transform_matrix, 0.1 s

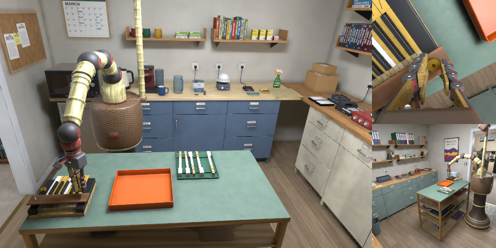R 799 -43 117, 0 1 -100, 51 86 1, 22. Base. Camera 1715 334 853, -90 10 -42, 10 100 2
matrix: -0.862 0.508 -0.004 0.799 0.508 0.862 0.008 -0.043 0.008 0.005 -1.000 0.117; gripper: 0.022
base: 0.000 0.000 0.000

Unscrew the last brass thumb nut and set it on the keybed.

matrix: -0.559 0.829 -0.009 0.772 0.829 0.559 0.009 -0.042 0.013 -0.002 -1.000 0.122; gripper: 0.016
